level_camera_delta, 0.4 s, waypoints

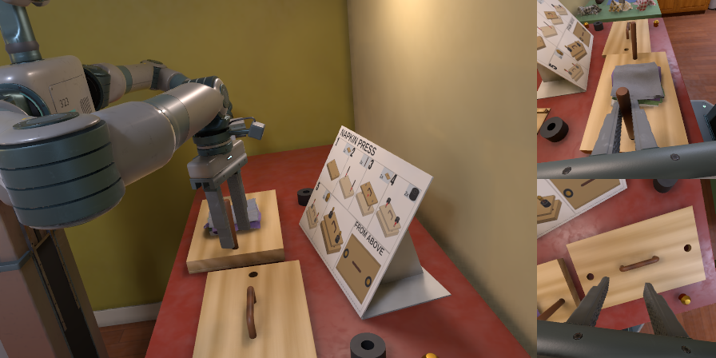R -116 377 709, 5 100 -2, -39 0 -92, 59. L -167 413 1215, 14 59 -79, -98 -2 -19, 16. Base. Camera 565, -5 36 93, 99 14 0

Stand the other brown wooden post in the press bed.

R500500500 L500510500500500500484 B500500500
